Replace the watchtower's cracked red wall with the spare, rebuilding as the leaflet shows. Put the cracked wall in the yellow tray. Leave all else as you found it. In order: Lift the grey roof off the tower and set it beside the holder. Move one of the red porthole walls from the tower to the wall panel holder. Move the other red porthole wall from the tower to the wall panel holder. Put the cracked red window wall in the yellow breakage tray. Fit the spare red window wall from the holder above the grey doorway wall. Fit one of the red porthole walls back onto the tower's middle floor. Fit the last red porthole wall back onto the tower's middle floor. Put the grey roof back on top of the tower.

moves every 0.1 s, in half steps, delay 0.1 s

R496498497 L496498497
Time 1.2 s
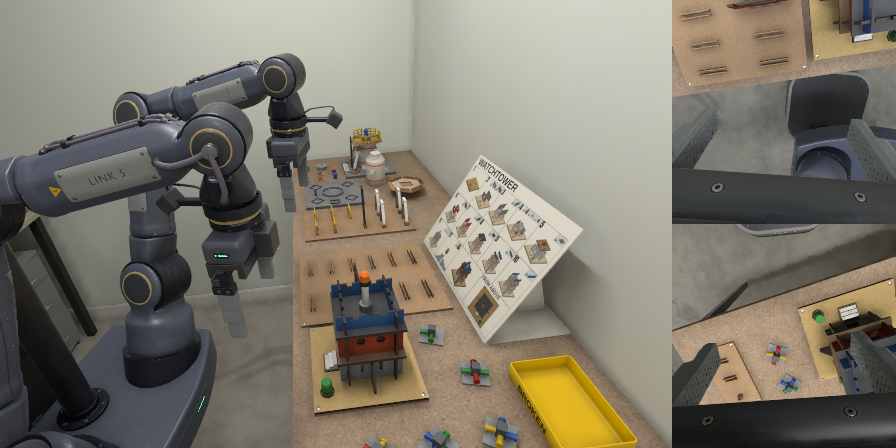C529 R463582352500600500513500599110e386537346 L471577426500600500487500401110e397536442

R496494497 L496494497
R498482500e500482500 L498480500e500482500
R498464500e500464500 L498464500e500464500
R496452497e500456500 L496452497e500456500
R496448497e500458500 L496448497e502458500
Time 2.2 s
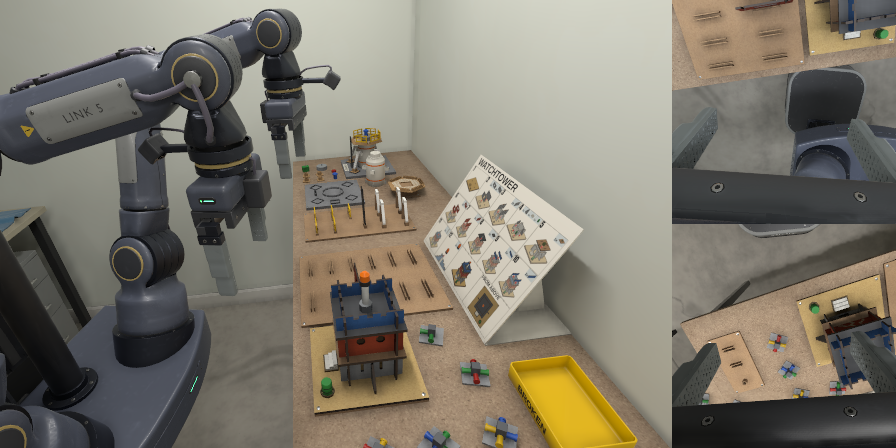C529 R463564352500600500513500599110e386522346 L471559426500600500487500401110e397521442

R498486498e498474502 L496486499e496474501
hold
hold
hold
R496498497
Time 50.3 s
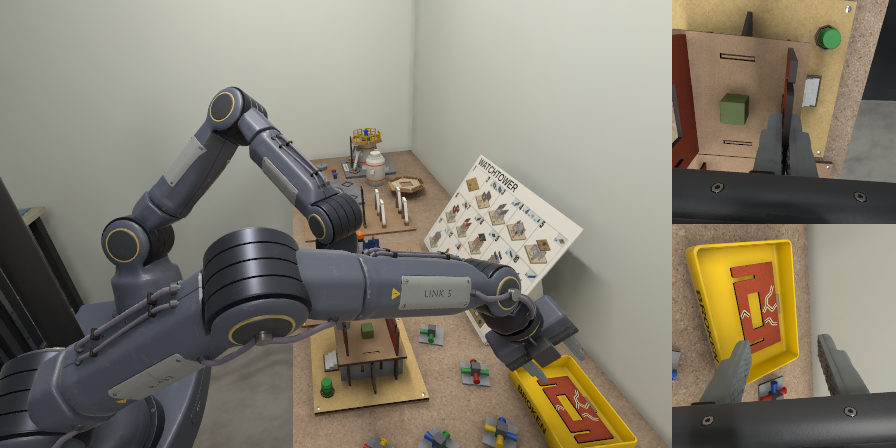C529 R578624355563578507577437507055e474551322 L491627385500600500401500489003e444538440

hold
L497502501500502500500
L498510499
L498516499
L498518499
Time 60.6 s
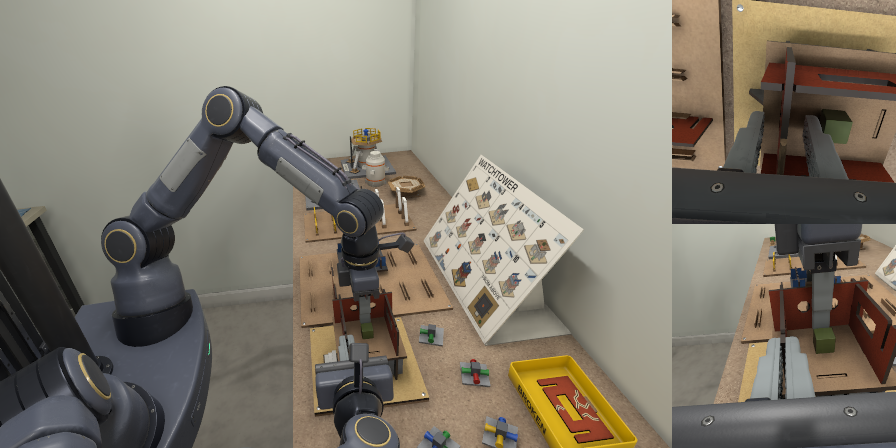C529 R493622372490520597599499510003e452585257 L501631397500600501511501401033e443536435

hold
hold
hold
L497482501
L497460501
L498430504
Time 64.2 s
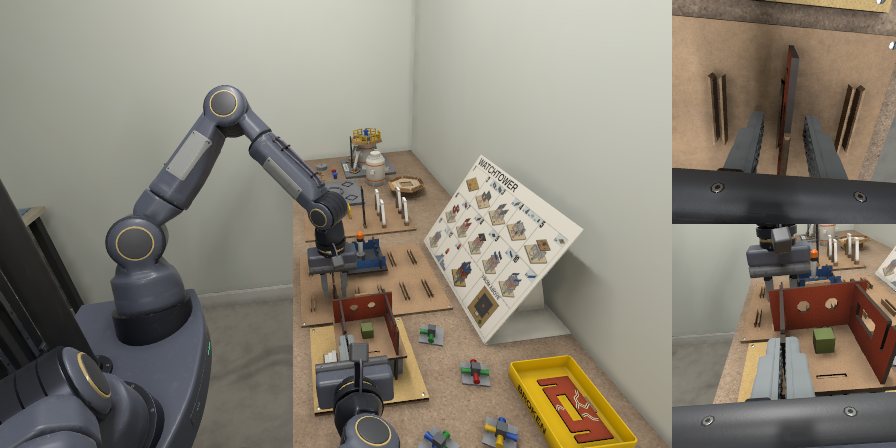C529 R493622372490520597599499510003e452586257 L486648434500600501401500489033e433540465

L498500499500500500467
hold
hold
hold
hold
hold
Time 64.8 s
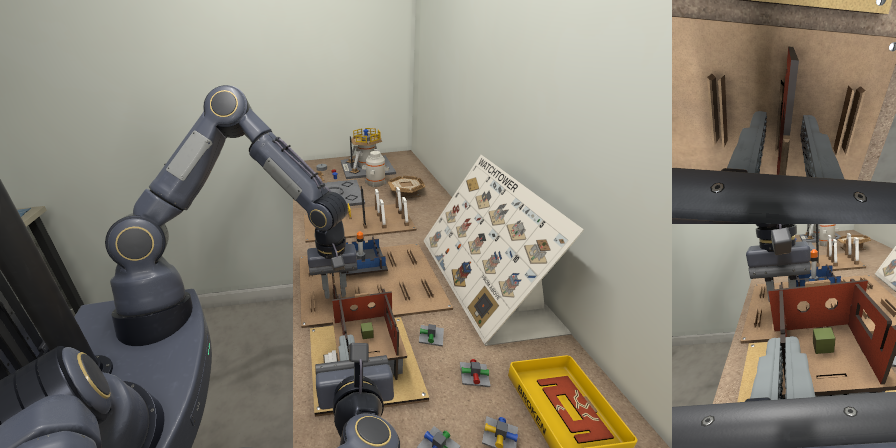C529 R493622372490520597599499510003e452586257 L486648433500600501401500489022e433540465

hold
hold
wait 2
L497480501e489496508
L497456501
L499424502
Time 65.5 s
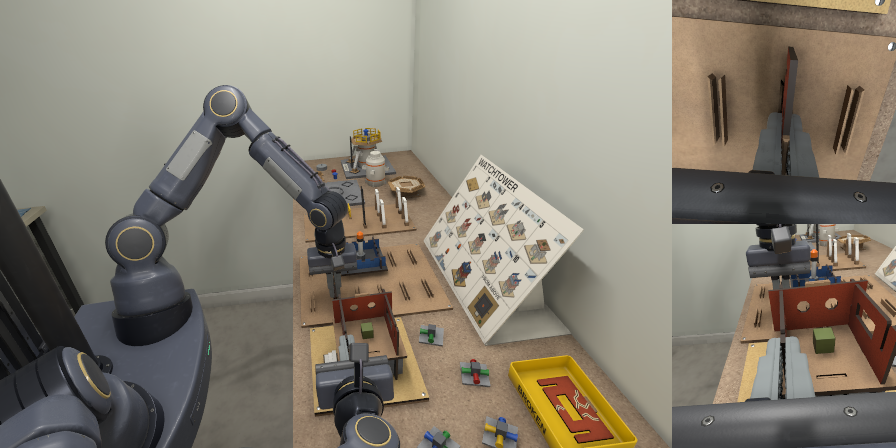C529 R493622372490520597599499510003e452585257 L486646433500600501401500489004e432540465

L500396500
L499382493
L502380483500496500500
L510400464500474500500
L515430445499450502500
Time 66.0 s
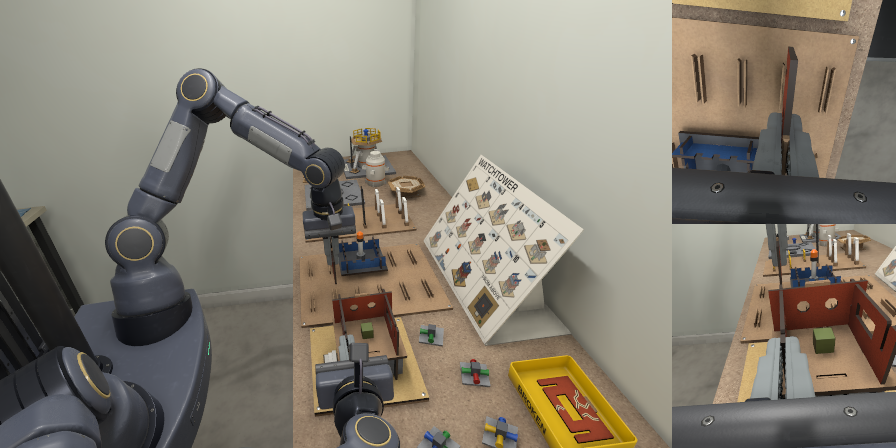C529 R493622372490520597599499510003e452586257 L486620432501600501401501488004e421530463

L523460426499436502500
R497498501 L527484415500428500500
L528498408500426500500
L527498406500426500500
L526496407501426498500
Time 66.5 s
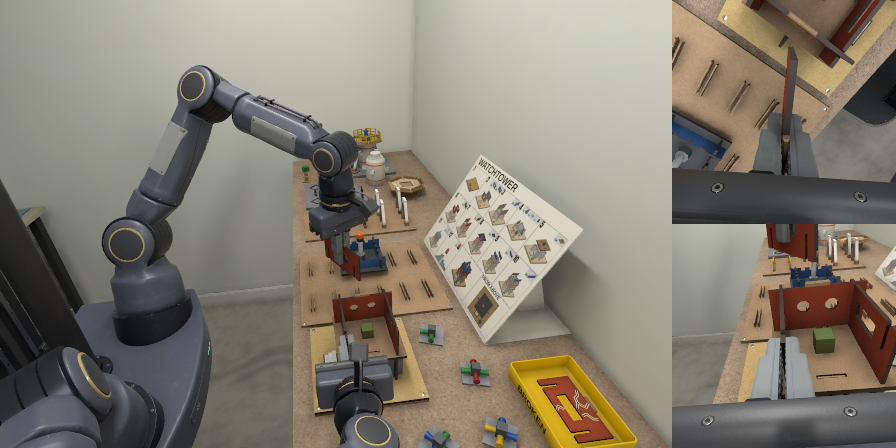C529 R493622372490520597599499510003e452585257 L493610412499600501423500436004e429528451

L527496410499426497500e542514438
L527498410498426499500e541518436
L526498412498426499500e539518430
L523500422501432498500
L520504432500438500500
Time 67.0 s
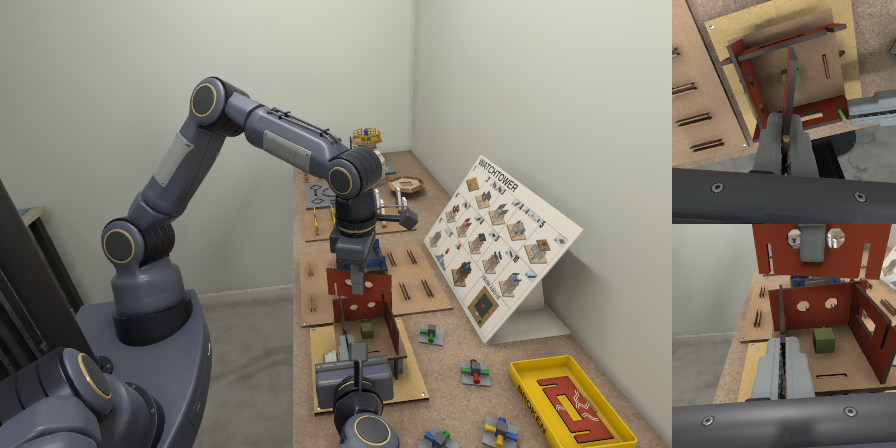C529 R493622372490521597599499510003e452585257 L500609387499600500481500402004e440532433

L511514454498462499500
L505522473
L501516489
L499506497
hold
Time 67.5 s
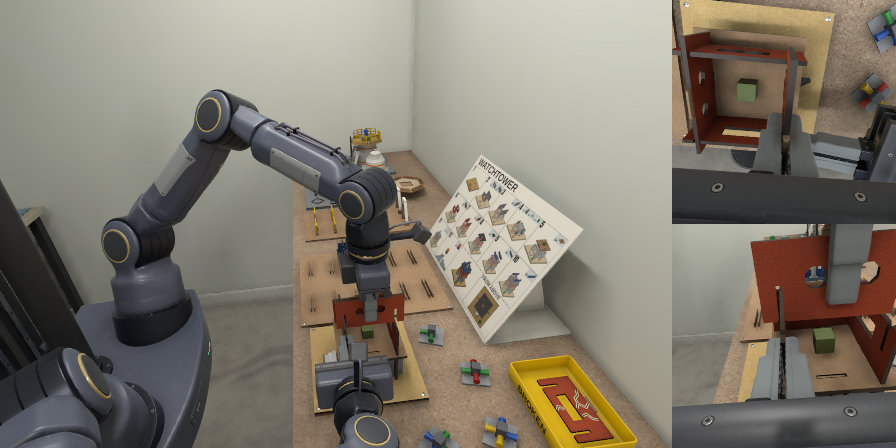C529 R493622372490521597599499510003e452585257 L504613375499600500511500401004e444535423

hold
L497506501
L497516501
L499524502500498500500
L498528504
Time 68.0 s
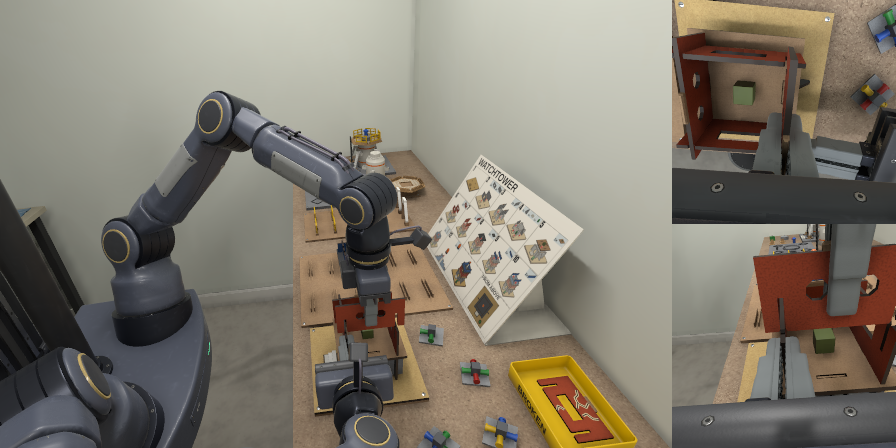C529 R493622372490521597599499510003e452585257 L504616375500600500511500401004e445536423

L496534503
L496542503
L497548501
L496548503
L496544503
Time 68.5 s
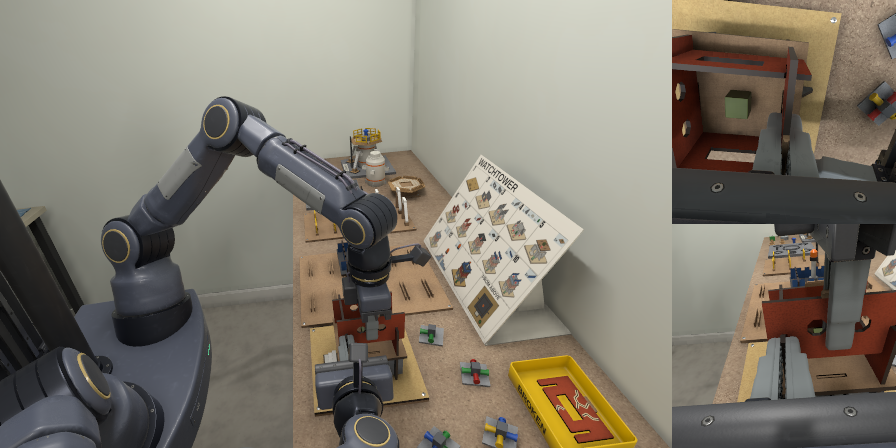C529 R493622372490520597599499510003e452585257 L504624375500600500512500401004e447538422

L498542504
L498536504
L496530503
L496520503
hold
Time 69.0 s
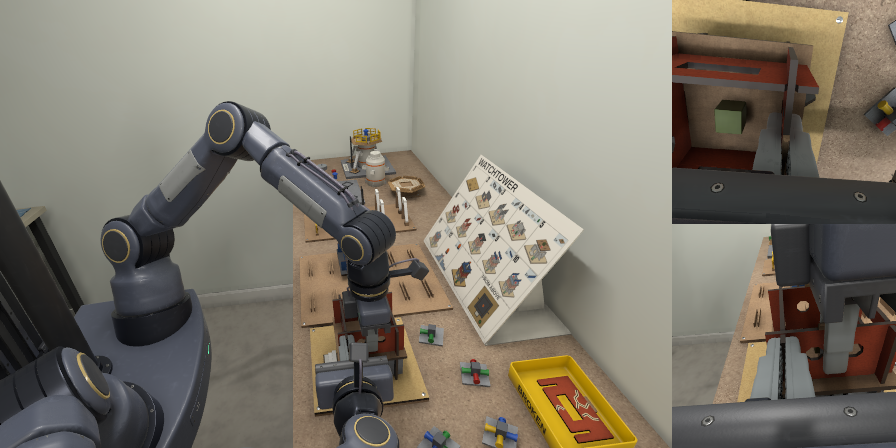C529 R493622372491521597600499510003e452585257 L504630375500600500512500401004e449540421

hold
L496510503
R496498503500498500530 L496502503501500503529
hold
L496500503
R496498503499500497500
hold
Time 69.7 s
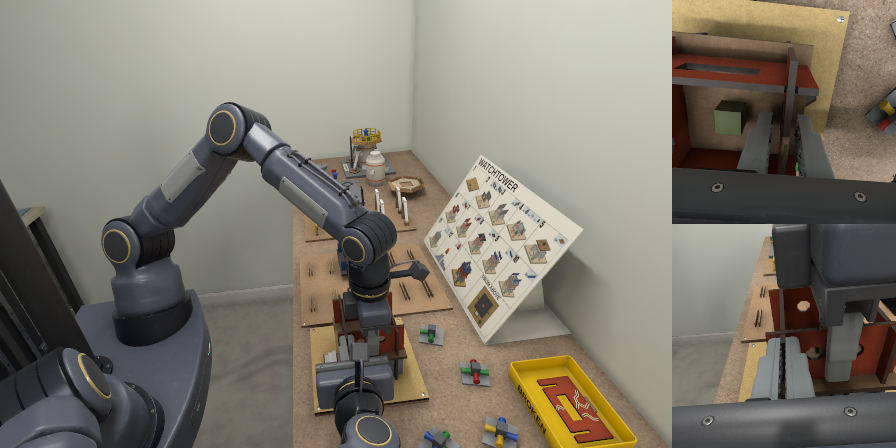C529 R493622372490521597599500510007e452585257 L504631375500600500512500401027e449541421

hold
R499500502
hold
hold
hold
R499496486e492508494 L499482502
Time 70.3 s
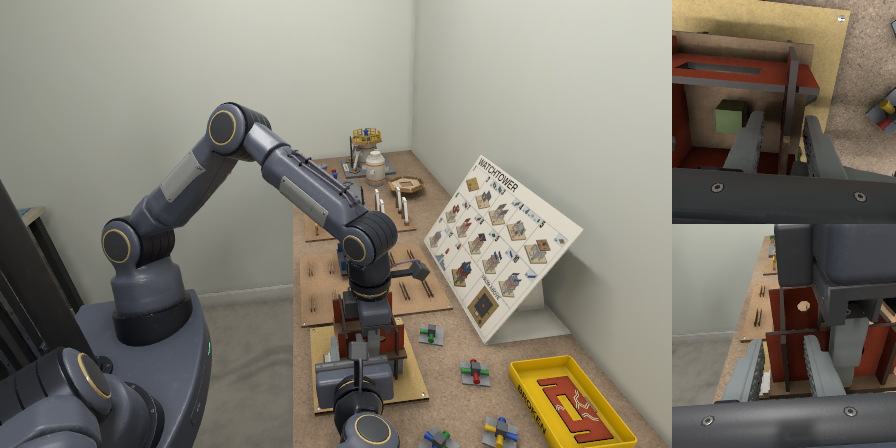C529 R493622372490521597599499510033e452585257 L504631375499600500512500401033e449541421

R502490467e479500484 L499460502
R510482442502500501500 L496428503
R517472425504500500540 L495410513499502497500
R526462421506500501540 L492424550499506493500
R531458433508500502540 L486454587499510488514e454462571
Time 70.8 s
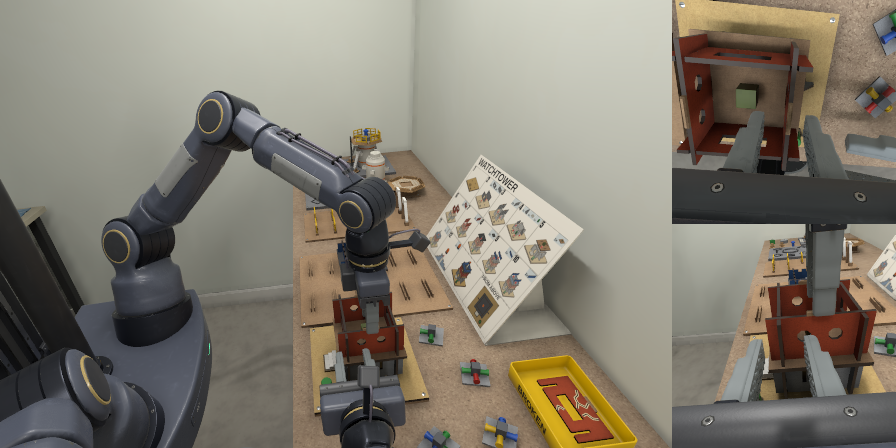C529 R496618358490519598599499510033e446583253 L504615377501600500510500401033e444536423

R527466453508498502540 L483480613499512486500
R518478471506498501540 L481496621499514486500
R507490488504500502540 L482506620499514486500
R501496498502500501540 L481506619499514486500
R499498502500500500537 L481506619499512486500
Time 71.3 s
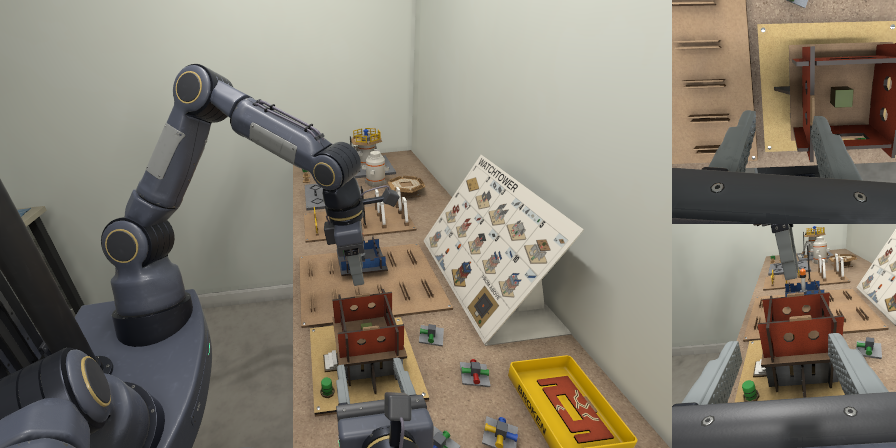C529 R502612348489513599599500511074e443582251 L500612408514599497498498400047e429526443

L481504619499512486500
L481504619499514484500
L481504621499514484500
L481506621499514486500
L481506619499514486500
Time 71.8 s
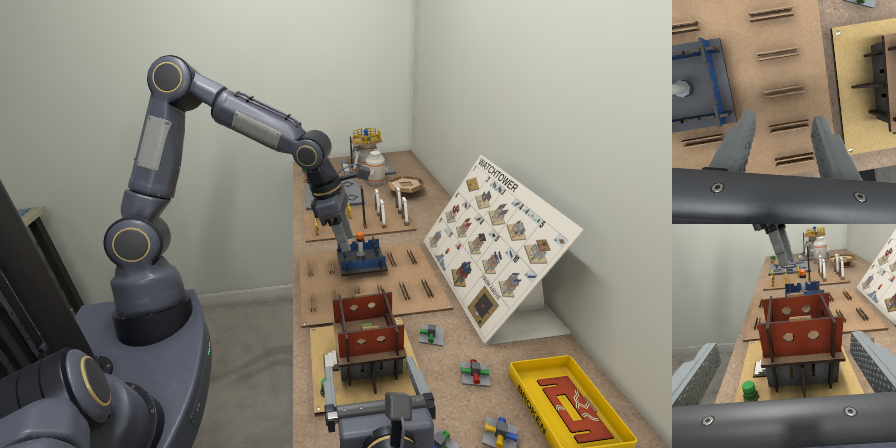C529 R502612348489514599599500511110e443582251 L495614440528596493485497401047e411523458

L482506617499514484500
L483510618499514484500
L493524603500512487500
L502540582501510489500
L508542549501506494500
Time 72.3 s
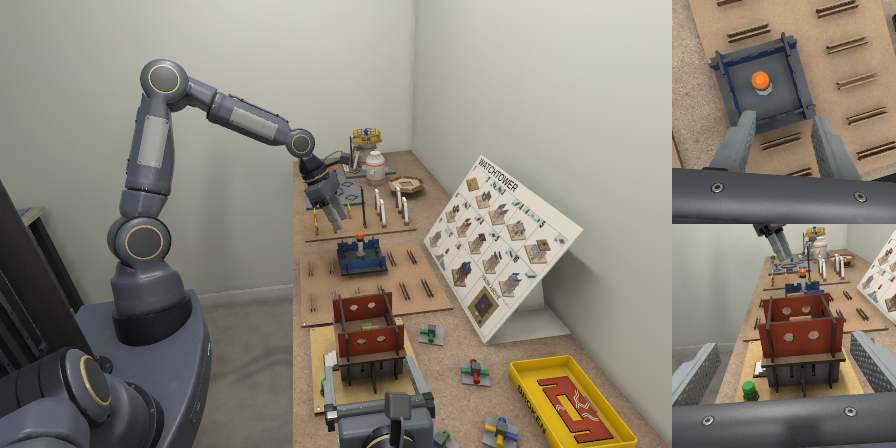C529 R502612348489514598599500511110e443582251 L492618470539591488473499404047e401525467

L510534516
L507518499
hold
hold
hold
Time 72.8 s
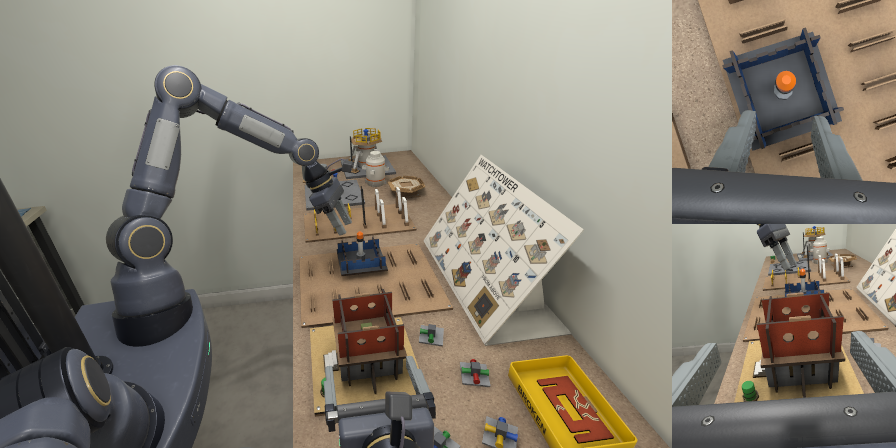C529 R502612348489514598599500511110e443582251 L494624474540591488472500404047e405529472

L503512499
L510526498
L521548495
L527562492e545536521
L530570491e552540521
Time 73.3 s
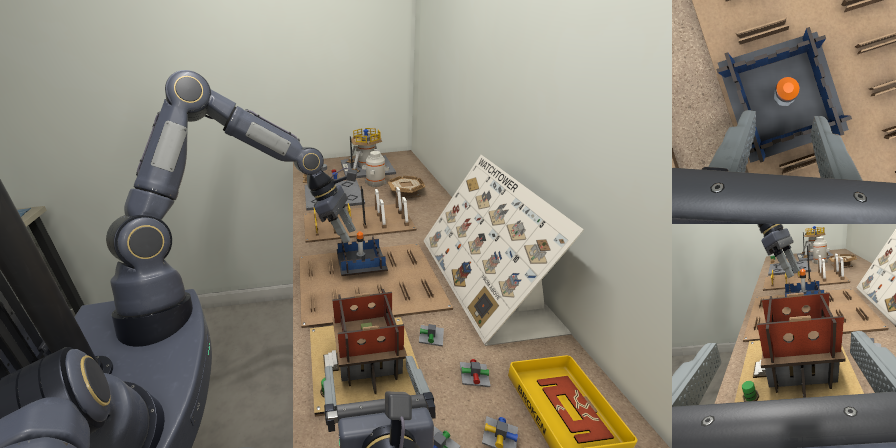C529 R502612348489514598599500511110e443582251 L497632473540591488472500404047e409532473

L529566493501498498500e551540515
L522548493
L513532493
L504512497
hold
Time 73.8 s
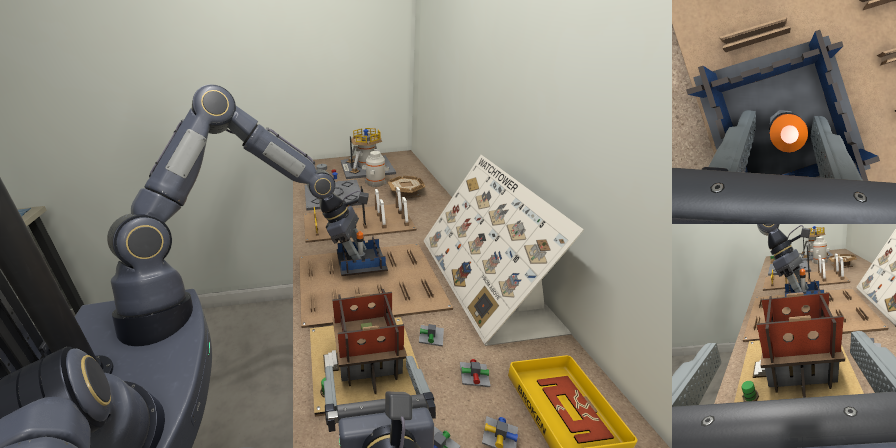C529 R502612348489514598599500511110e443582251 L504646471541591489472500404047e420541477

hold
L497500501500500500460
L497500501500500500460
L497500501497500501460
hold
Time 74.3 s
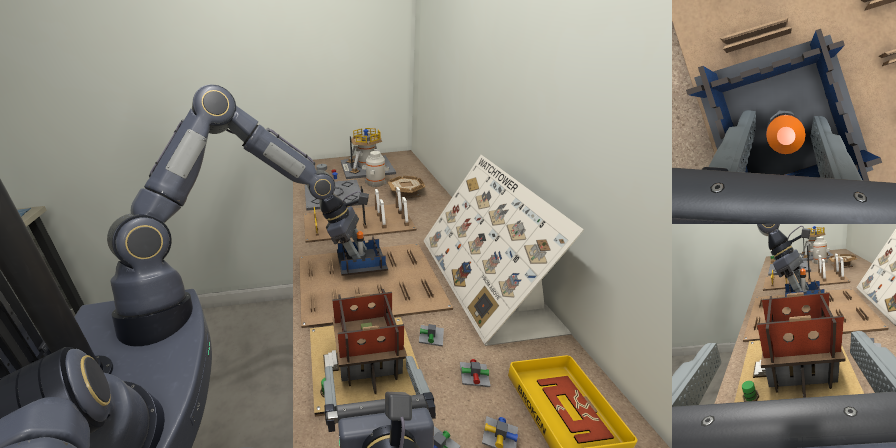C529 R502612348489514598599500511110e443582251 L504646471541591489472501404044e420541477

L498500499500500500463
hold
hold
hold
L497480501
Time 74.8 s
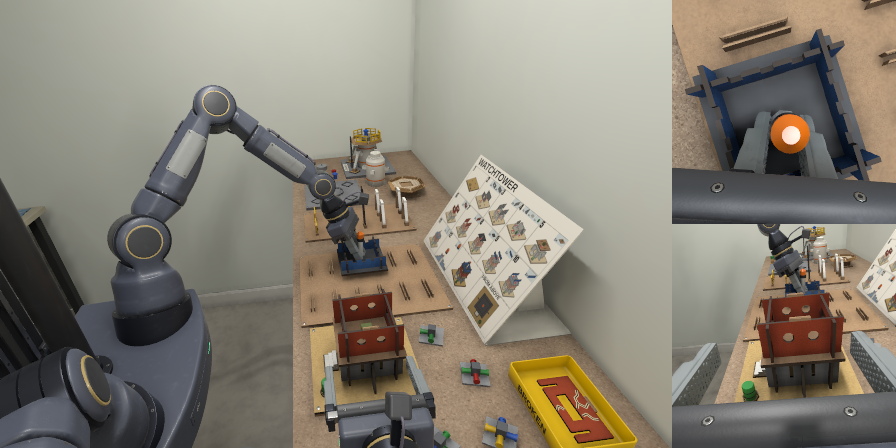C529 R502612348489514598599500511110e443582251 L503646471541591489472500404022e420541477

L497460501
L500434500
L498420499
L498412499
L498412499
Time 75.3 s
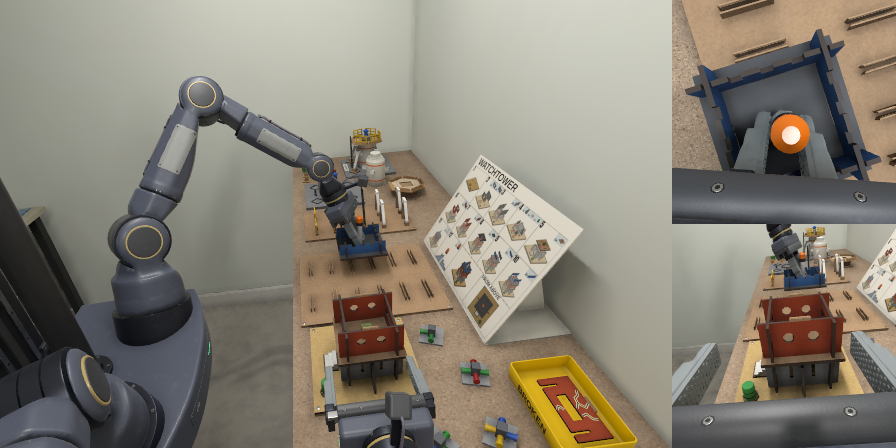C529 R502612348489514598599500511110e443582251 L503631471541591489472501404022e415535474

L499410502
L497416501
L497434501
L498454499
L500476500
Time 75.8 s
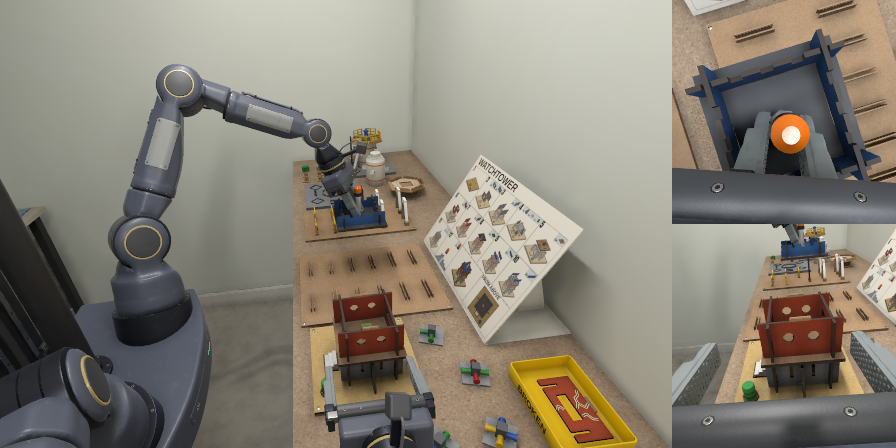C529 R502612348489514598599500511110e443582251 L503611471541591489472501404022e408528469

hold
hold
hold
L498498483
L497498458
L496498426
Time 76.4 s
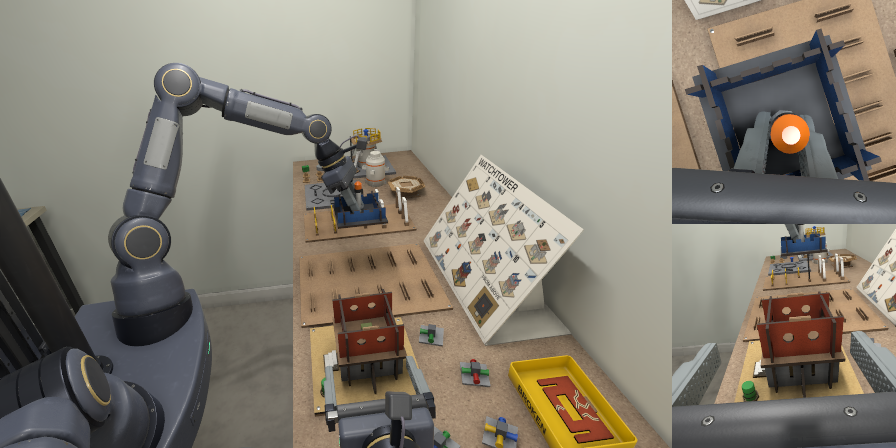C529 R502612348489514598599500511110e443582251 L504609470541591489472500404022e407527468

L498498402
L498496384
L498498375
L496498374498500499500
L495498376
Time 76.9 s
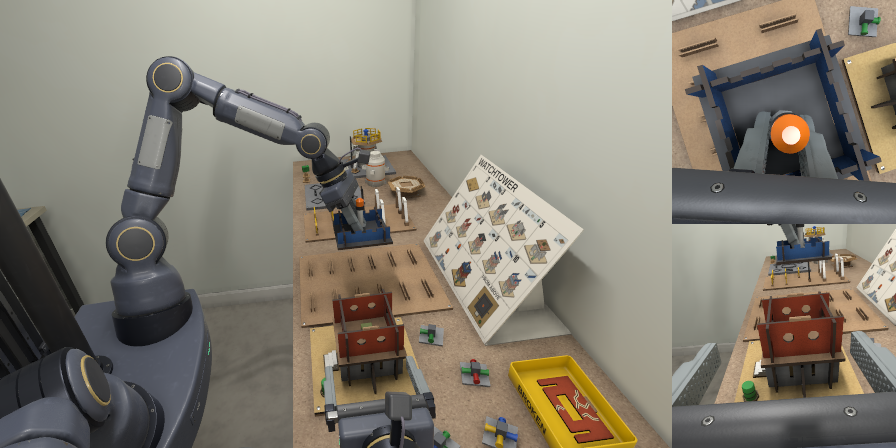C529 R502612348489514598599500511110e443582251 L504609443541591489472501404022e409523460

L495496376
L497498376
L498498375
L496498378
L496498383e540504449
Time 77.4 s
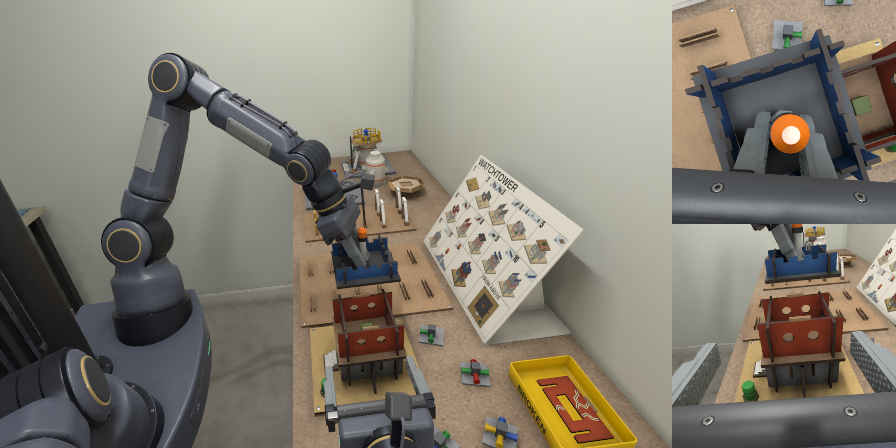C529 R502612348489514598599500511110e443582251 L503609409541591489472500404022e417521448

L497504399e539506452
L497514433e531508462
L498522470
R496498503 L497516492
L497504501
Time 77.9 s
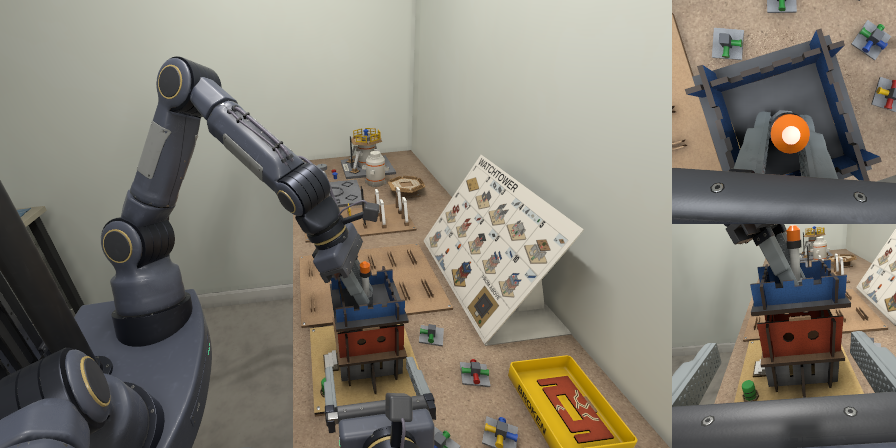C529 R502612348489514599599500511110e443582251 L503612386541591489473500404022e425522437

L496498503500498500500
hold
hold
L496504503
L495512502
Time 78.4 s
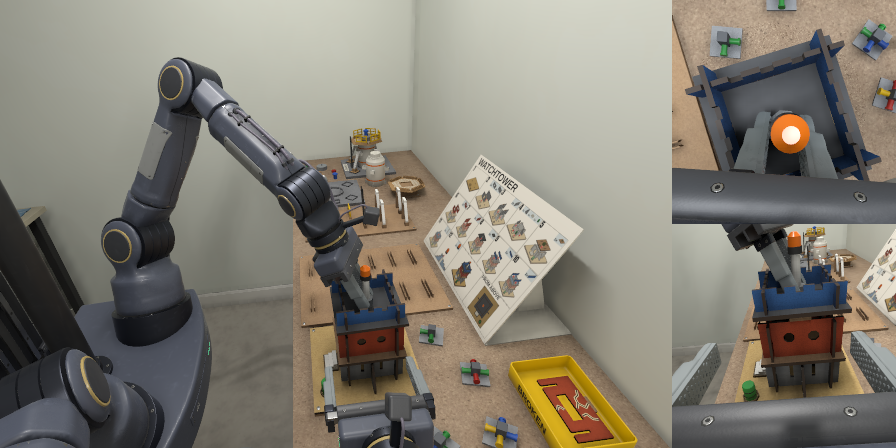C529 R502612348489514599599500511110e443582251 L503613386541591489473500404022e426522437

L495516502
L497516501
L499518502
L496518503
L496520503
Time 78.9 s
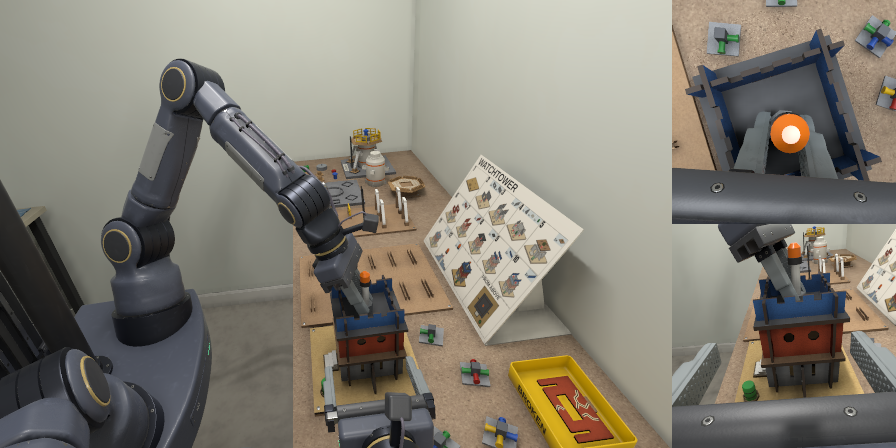C529 R502612348489514599599500511110e443582251 L503616386541590489473500404022e427523436

hold
hold
L496510503
L496502503501500503524
hold
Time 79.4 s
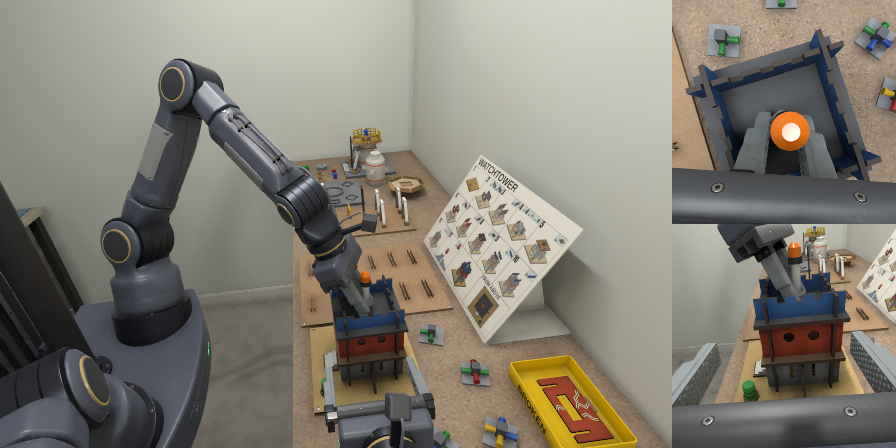C529 R502612348489514599599500511110e443582251 L503616386542590488473500404022e427523436

L496500503
L496500503501500503500
hold
hold
hold
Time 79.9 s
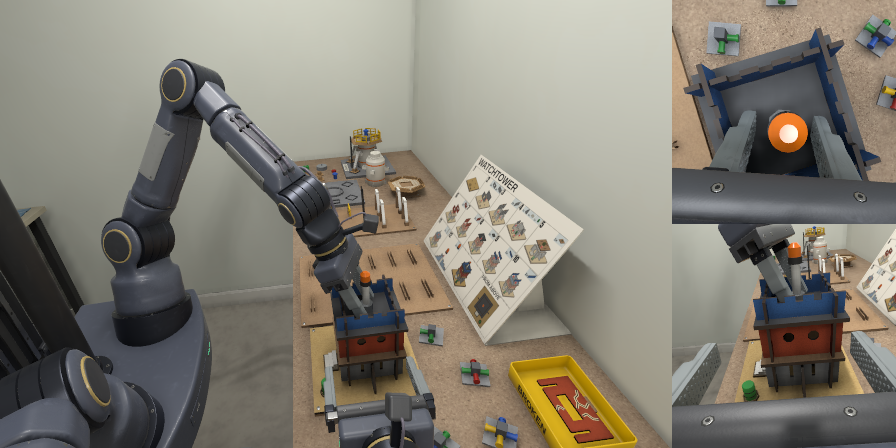C529 R502612348489514599599500511110e443582251 L503617386541591489473500404046e427523436

hold
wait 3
L491484504
L484468505
L471442507
L461424514
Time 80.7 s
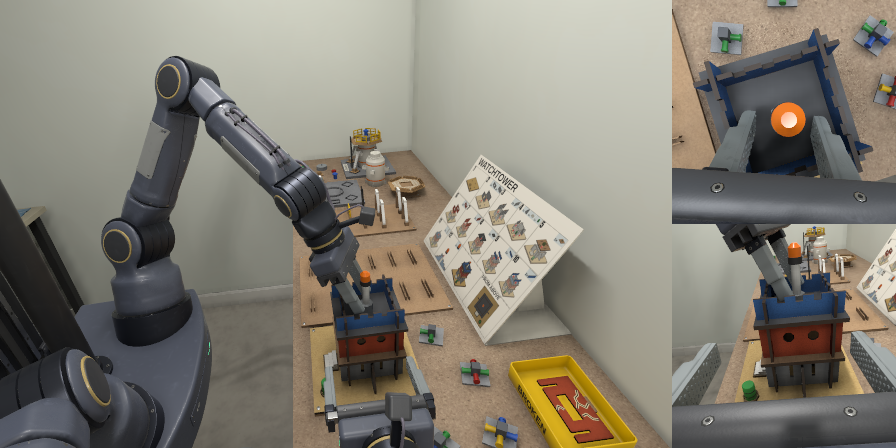C529 R502612348489514599599500511110e443582251 L501612387541591489473500404046e424522437

L457418534
L458420555500500500540
L459424573500500500540
L459432582499500502540
L463440582499500502540
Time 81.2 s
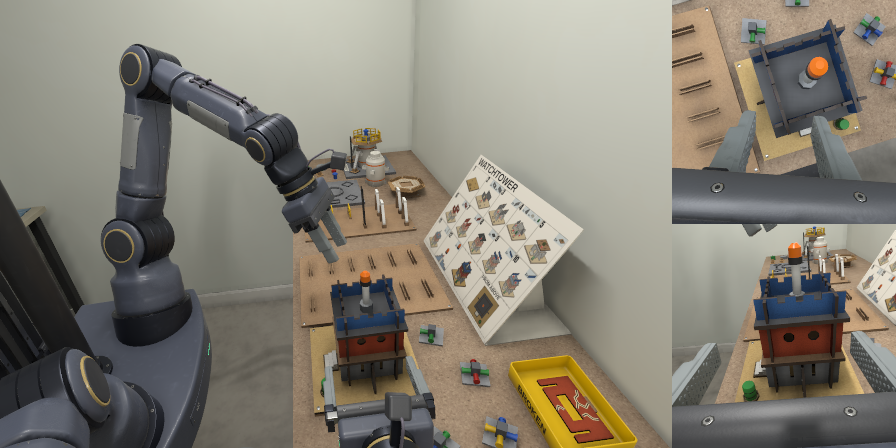C529 R502612348489513599599500511110e443582251 L490591400541590489473500404046e405516446

L468450569500500500540
L477462553502500501540
L484476535502500501530
L492488519
hold
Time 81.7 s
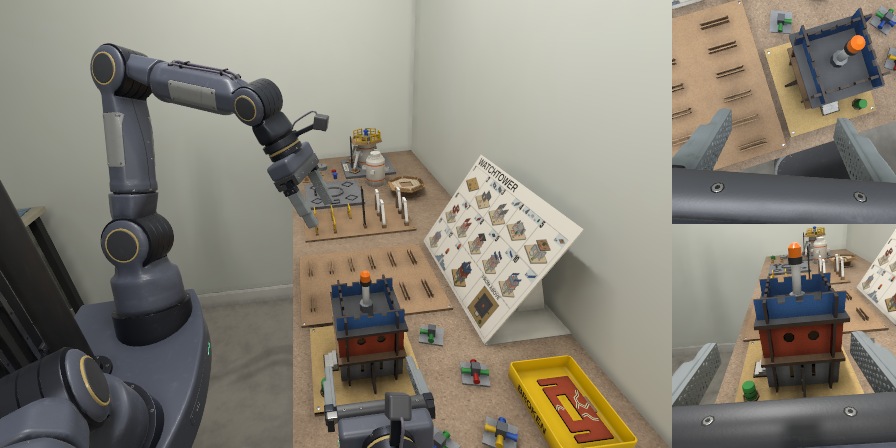C529 R502612348489514599599500511110e443582251 L484580414541591489473500404088e389515451

hold
hold
hold
hold
hold
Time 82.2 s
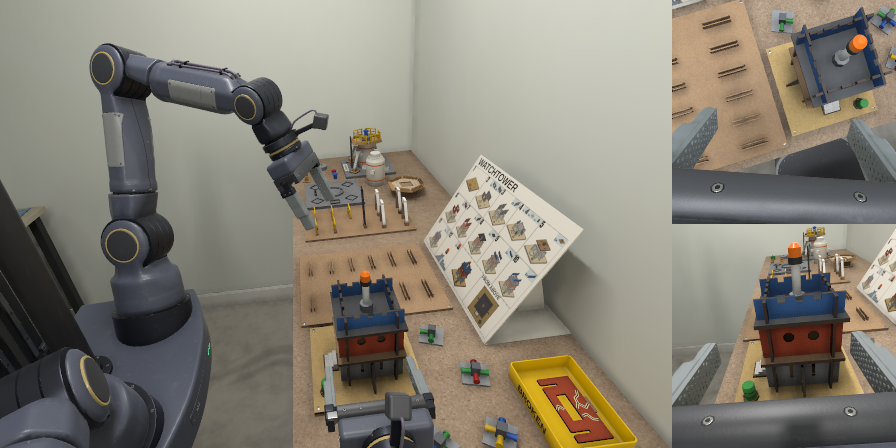C529 R502612348489514599599500511110e443582251 L484580414541591489473500404110e388515451

hold
hold
hold
L497498501
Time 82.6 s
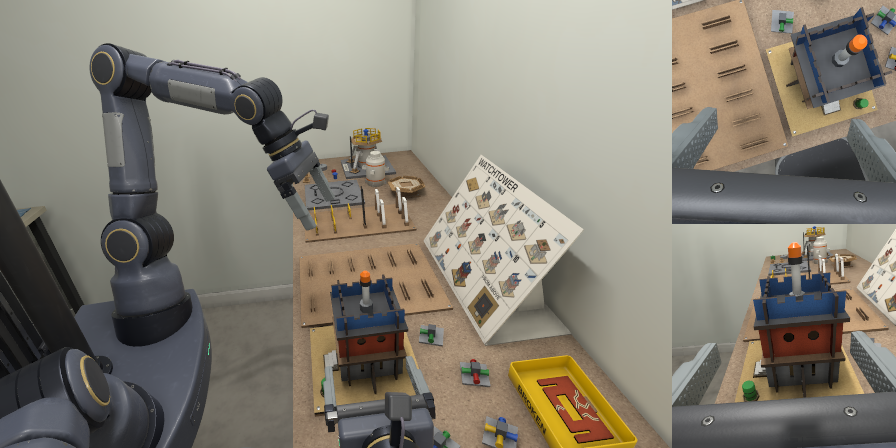C529 R502612348489514598599500511110e443582251 L484580414541591489473500404110e388515451

done
